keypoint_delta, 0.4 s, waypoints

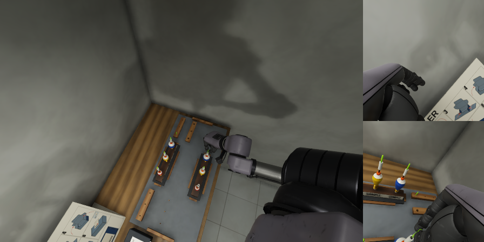R 130 764 279, -3 100 -8, -61 5 79, 0, tips 14 37 125, 21 51 126, 5 43 69, -11 41 61, -27 38 56. L -434 592 -174, 0 100 0, 81 0 -58, 96, tips 15 12 123, 26 -105 124, 5 -106 125, -16 -106 122, -40 -102 103. Base. Head -54 60. Camera 987, 0 87 50, 100 0 0

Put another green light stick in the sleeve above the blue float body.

R501505500503500496497500503t503508498i499497499m500500500r500499501l500500501 L500500500t500500500i500500500m500500500 B500500500
